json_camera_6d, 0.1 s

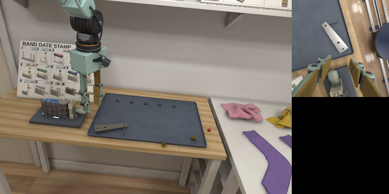R -229 26 909, -8 85 52, -48 42 -77, 55. Base. Camera 644, 8 -85 -52
{"arm": {"position": [-0.229, 0.026, 0.909], "rotation": [0.875, 0.310, -0.373, -0.478, 0.422, -0.770], "gripper": 0.055}, "base": [0.000, 0.000, 0.000]}

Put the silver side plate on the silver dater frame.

{"arm": {"position": [-0.218, 0.040, 0.911], "rotation": [0.982, 0.153, -0.114, -0.176, 0.499, -0.849], "gripper": 0.055}, "base": [0.000, 0.000, 0.000]}
